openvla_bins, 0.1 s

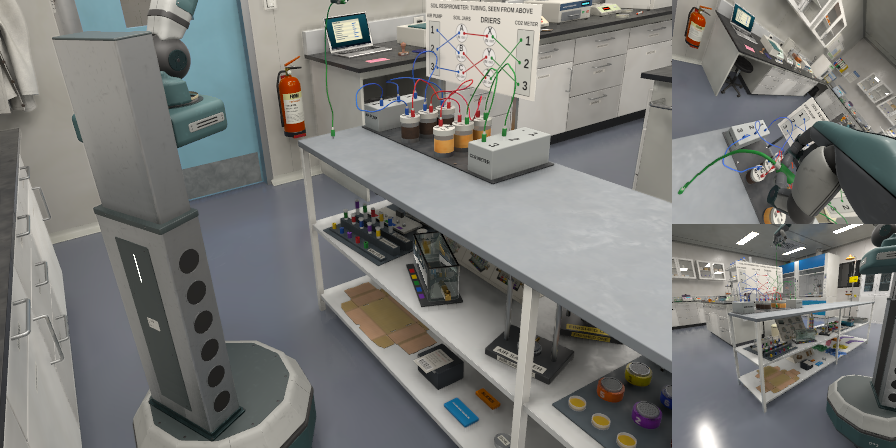R 18 -684 1699, 12 91 41, 64 -38 67, 3, tips 18 33 107, 19 57 107, 6 45 63. Base. Camera 1437, -8 -89 -44

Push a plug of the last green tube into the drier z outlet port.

131 135 132 128 128 128 0 128 128 128 128 128 128 128 128 128 128 128 128
